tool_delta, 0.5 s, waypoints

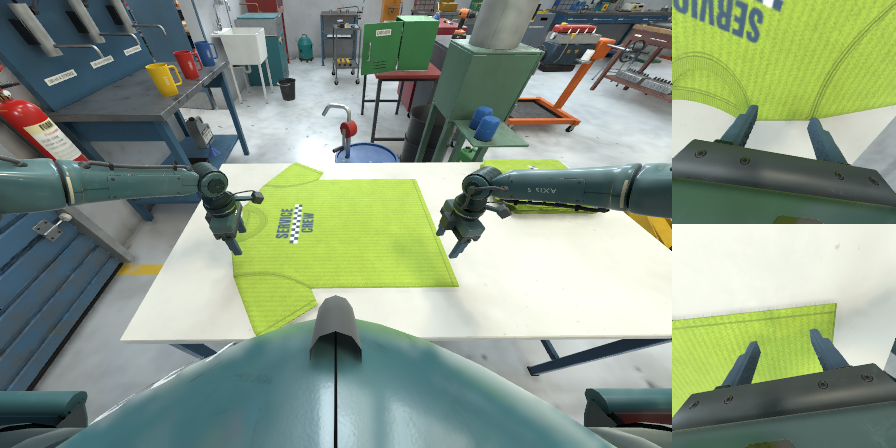R 315 510 385, 0 100 -1, 13 -1 -99, 70. L -273 503 391, 0 100 0, 13 0 -99, 70. Base. Head 0 48. Camera 1390, 0 74 67, 100 0 0

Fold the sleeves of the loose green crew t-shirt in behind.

R510487532500500515500 L482489537500500515500 B500500500
